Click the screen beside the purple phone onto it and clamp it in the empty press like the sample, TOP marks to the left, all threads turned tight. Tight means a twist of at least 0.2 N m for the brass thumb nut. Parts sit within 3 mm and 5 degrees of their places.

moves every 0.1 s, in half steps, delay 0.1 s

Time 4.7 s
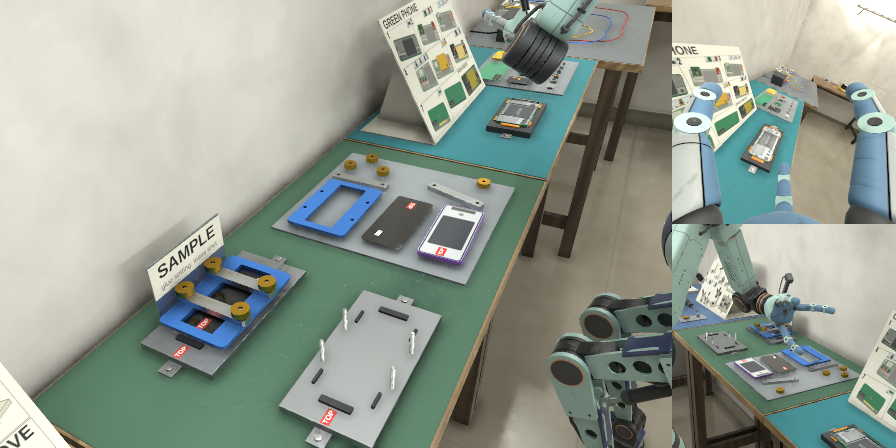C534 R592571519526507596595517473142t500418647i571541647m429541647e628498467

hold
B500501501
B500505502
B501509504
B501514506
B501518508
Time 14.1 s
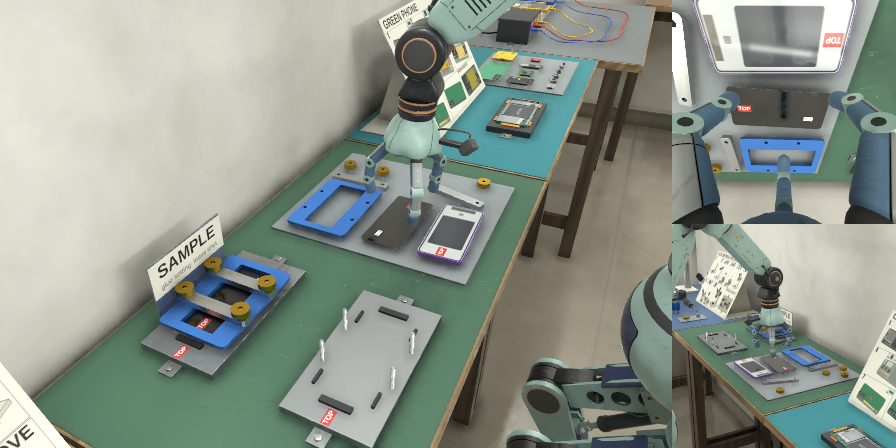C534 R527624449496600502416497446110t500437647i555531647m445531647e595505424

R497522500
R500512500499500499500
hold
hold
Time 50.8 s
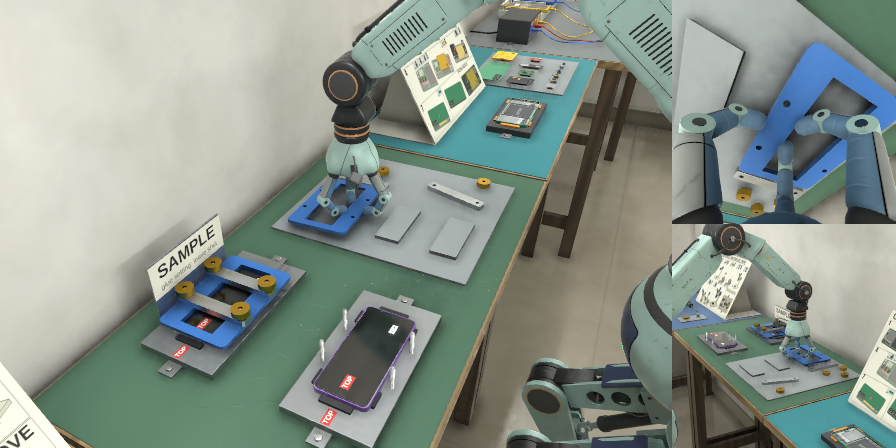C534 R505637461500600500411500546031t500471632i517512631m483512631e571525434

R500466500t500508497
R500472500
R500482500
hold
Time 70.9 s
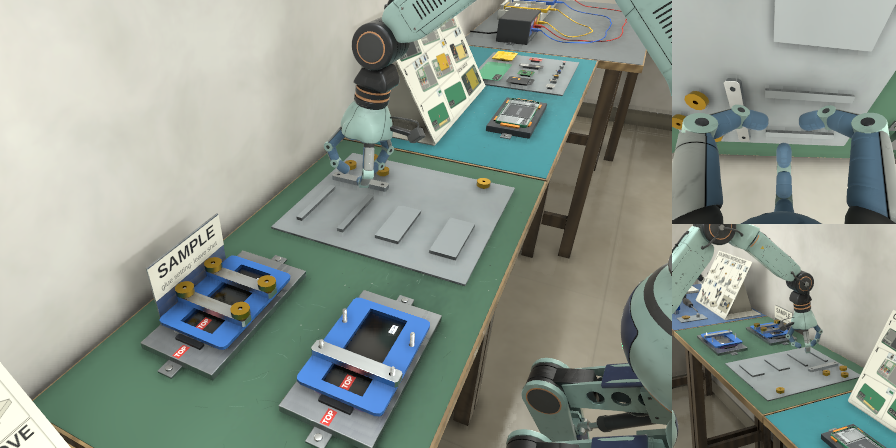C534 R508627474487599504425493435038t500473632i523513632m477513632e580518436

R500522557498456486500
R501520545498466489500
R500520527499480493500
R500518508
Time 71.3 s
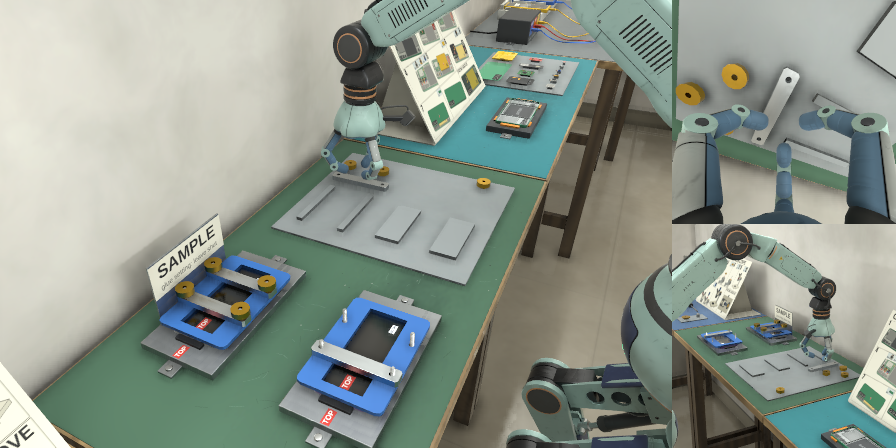C534 R508632487499600500451499413038t500473632i523513632m477513632e573528445

R500510500
hold
hold
hold
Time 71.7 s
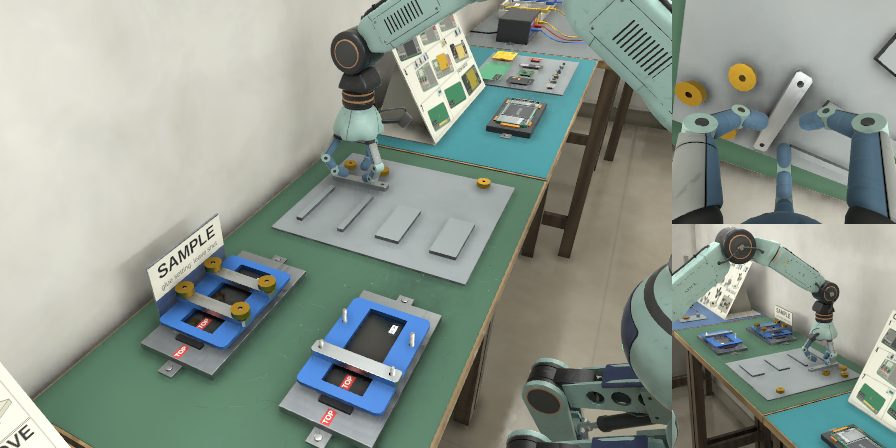C534 R508635488500600500453500412038t500473632i523513632m477513632e572530446

hold
hold
R500500500500498500500
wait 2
R500510500500498500500
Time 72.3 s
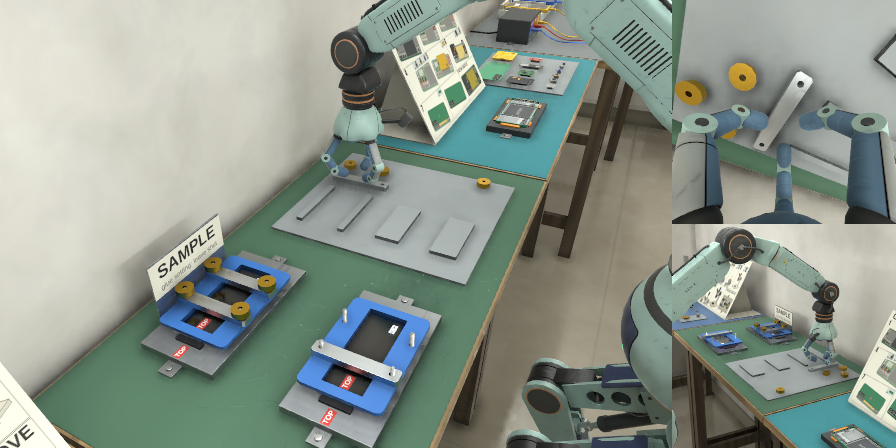C534 R508635488500600500454500411038t500473632i523513632m477513632e572530446

R501520501500496500500
R501524501
R500522500
R500518500
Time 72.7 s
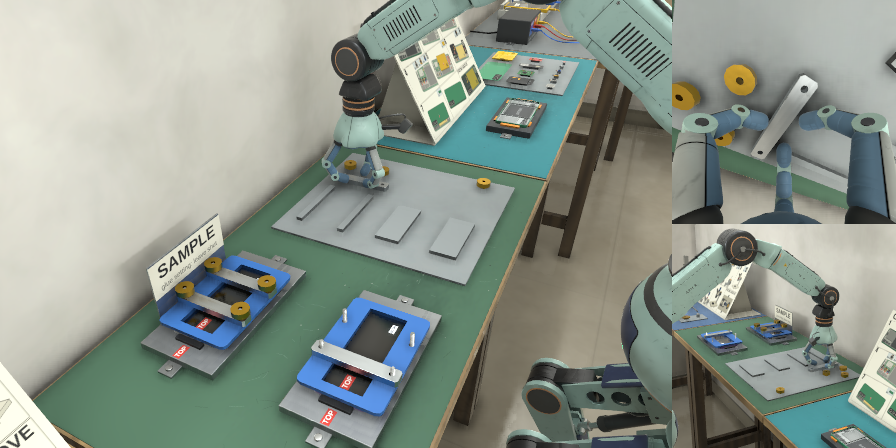C534 R508639488500600500456500410038t500473632i523513632m477513632e571532447

R500514500
hold
Ri501501501m499500501
hold
R500504500
Rt500506501i496498501m504498501
Rt500501500i499500500m501500500
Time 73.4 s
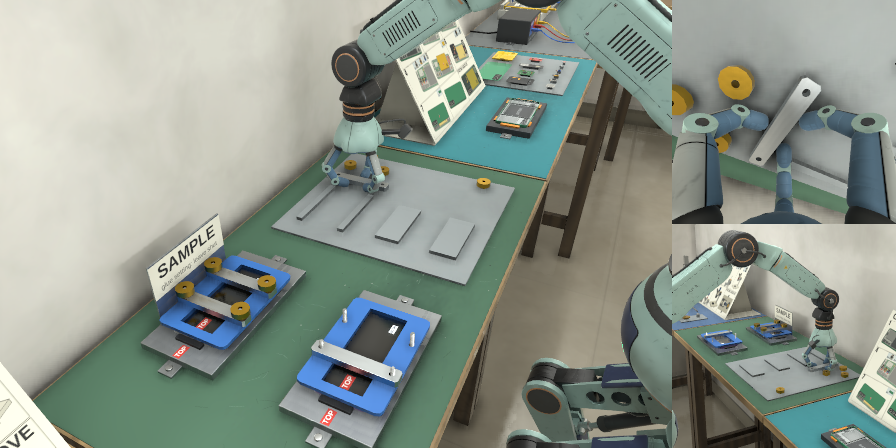C534 R508640488500600500456500410038t500473632i523513632m477514632e571533447

Rt500503499i496498499m503498499
Rt500503499i495498498m504497498
Rt500503499
Ri497498499m503498499
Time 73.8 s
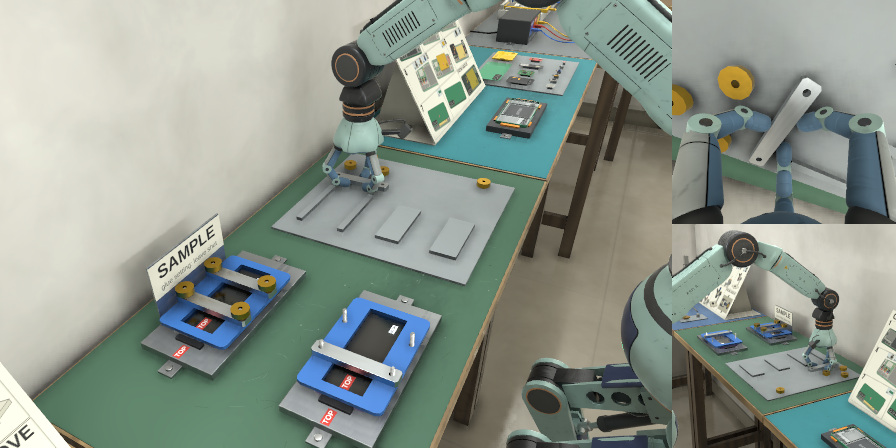C534 R508641488500600500456500410031t500476631i520512631m479512631e571533447

R499502499t500502499m502499499
R499496499t500503500
R499488499i498498500m502499500
R500478500m502498500
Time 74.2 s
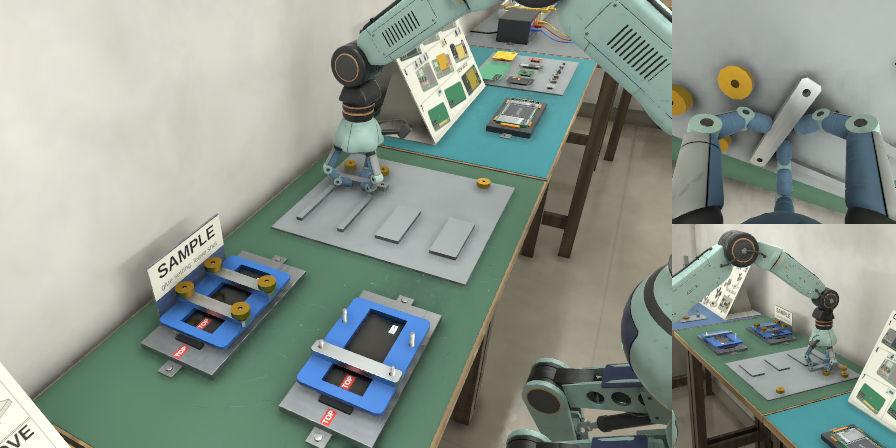C534 R508640488500600500456500410027t500478632i518511631m482511631e571533447

R500474500t500503499i497498499
R500476500t500504499m502497499
R500482500i498497499m502497499
hold
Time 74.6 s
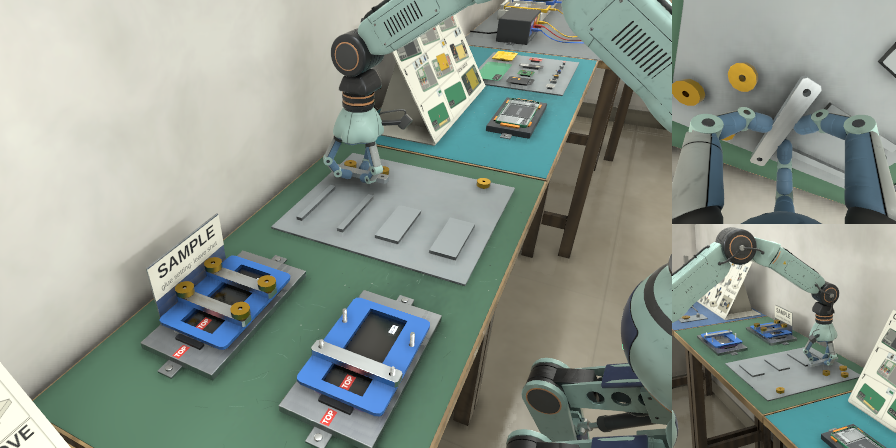C534 R508635488500600500456500410025t500478632i516511631m483511631e572531446

hold
hold
R501492486501500504500
R502482466504502510500
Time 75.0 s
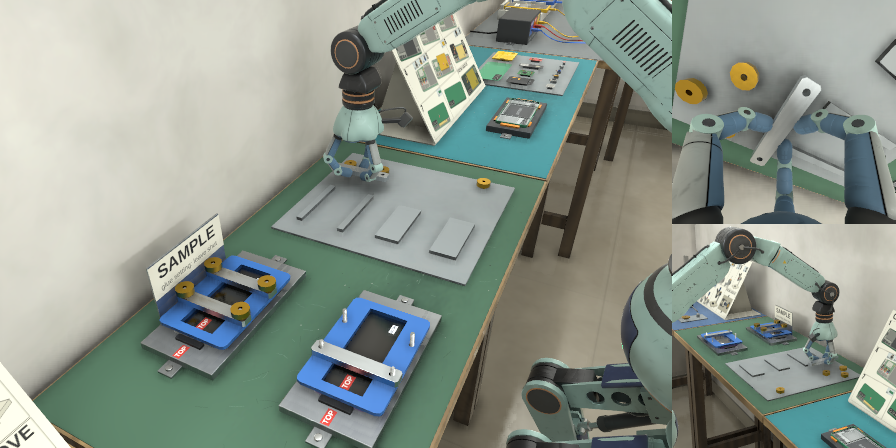C534 R508635488500600500456500410025t500478633i516511632m483511631e572530446

R503472443506502516500
R505466428508502520500
R506460414510504523500
R505456404510504526500
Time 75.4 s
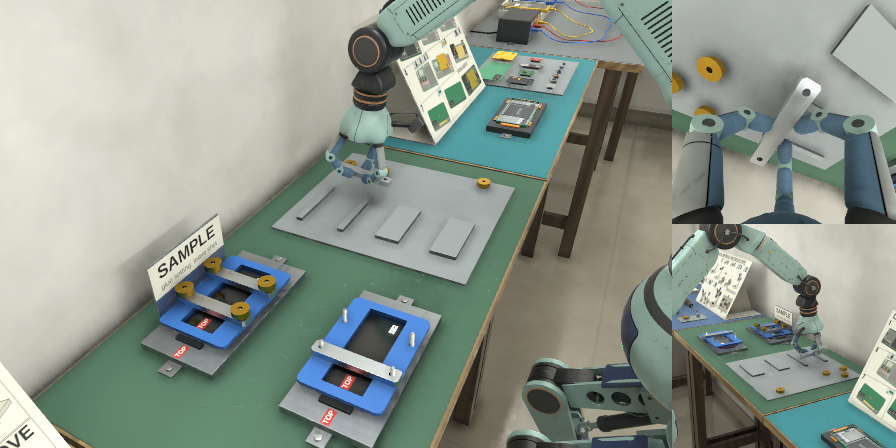C534 R509628475487599505454498411025t500478633i516511632m483511631e579520438

R504460397507504526500
R504468394503502521500
R502478393499500514500
R502488393495500507500
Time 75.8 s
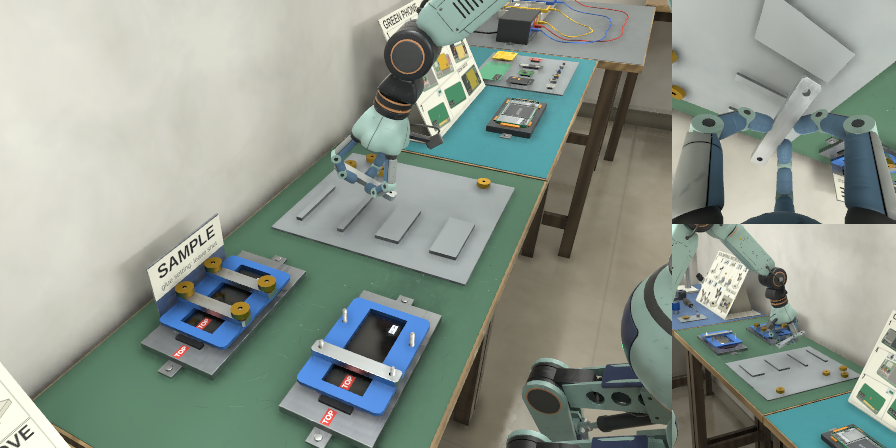C534 R509620449469594510453494412025t500478633i516511632m483511631e593506423

R501496391494498503500
R501500391493496501500
R501500391492496500500
R503502390490498498500
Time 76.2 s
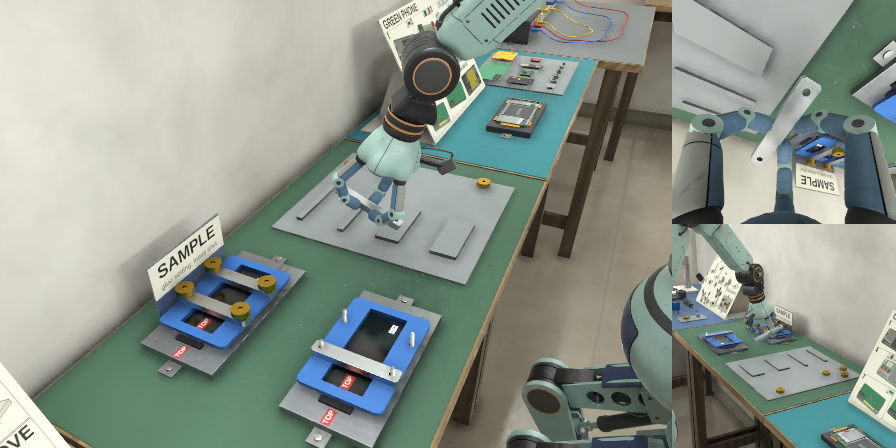C534 R510619428467594507454490412025t500478633i516511632m483511631e596504419

R501504391490498492500t500505497m501496499
R500508390492498485500
R498512391494498476500
R498516397496498471500
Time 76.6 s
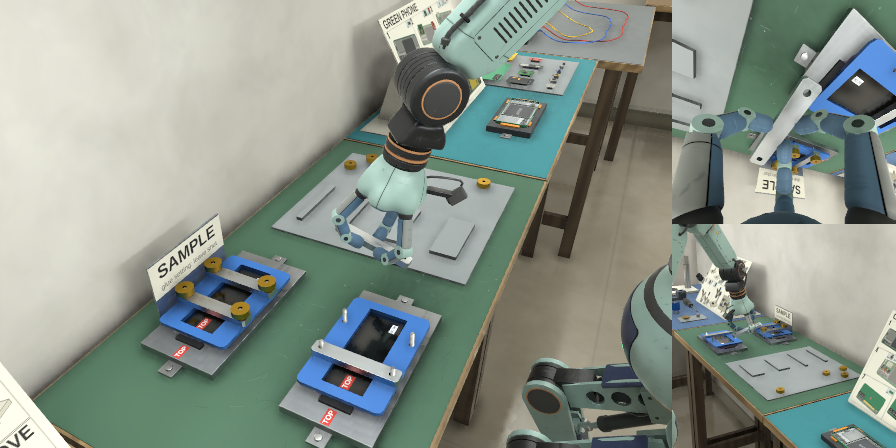C534 R510620404475597501454489412025t500478632i516511632m483510632e594504414

R498516405496498471500
R498514415496498474500
R498512429495498477500
R498512448497500481500
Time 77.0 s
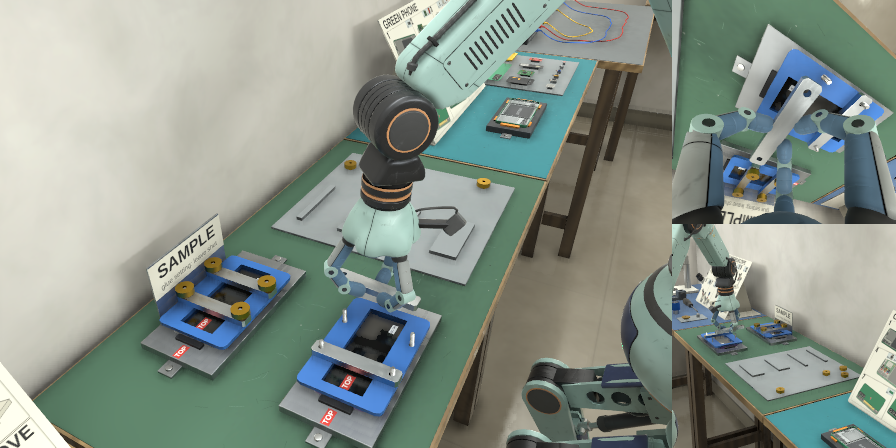C534 R511624382497600499454497411025t500479632i516511632m483510632e581511405

R499516469
R499518487
R501510499
R501504501499498499500
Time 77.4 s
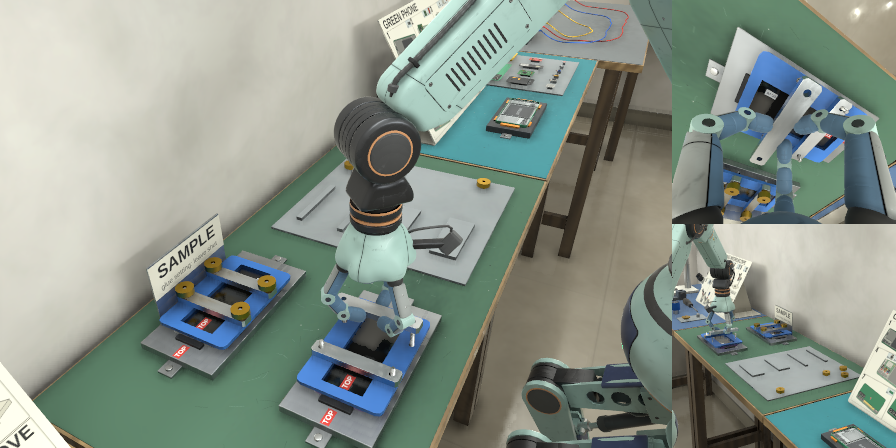C534 R511627378501600498454499411025t500479632i516511632m483510632e577514403

hold
R499500501500500500500
hold
hold
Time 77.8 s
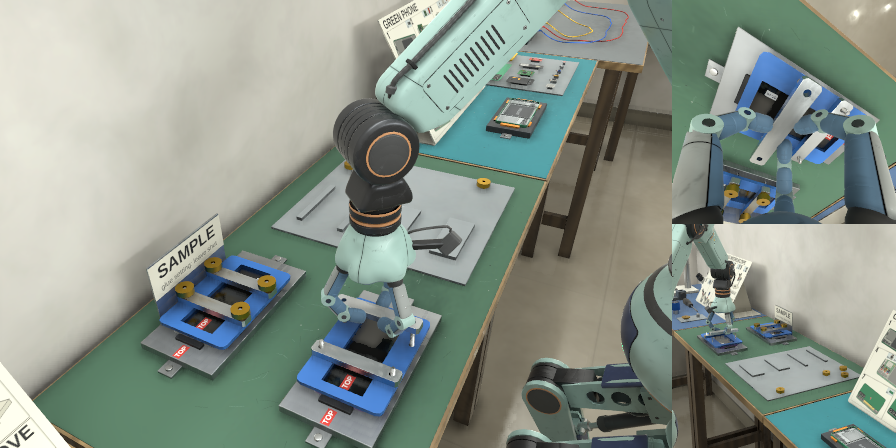C534 R511627378501600498454499411025t500479632i516511632m483510632e577514403

Rt500504498i500496499
hold
hold
R500504500497500503500
R501508499497500506500
